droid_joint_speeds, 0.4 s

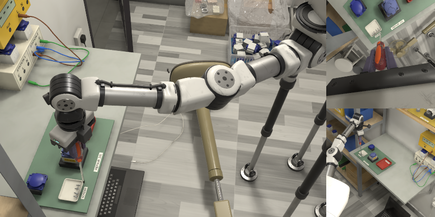R joints -24 96 71 32 -77 -102 -140, 944 102 226, 6 -1 -100, -74 -68 -4, 22. Torso joints 679. Base. Camera 883 662 1066, -18 -59 -79, -96 29 0

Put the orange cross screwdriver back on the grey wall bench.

[-0.09, 0.15, 0.05, 0.16, -0.13, -0.04, 0.05, 1.00, 0.002, 0.000, 0.000, 0.000]
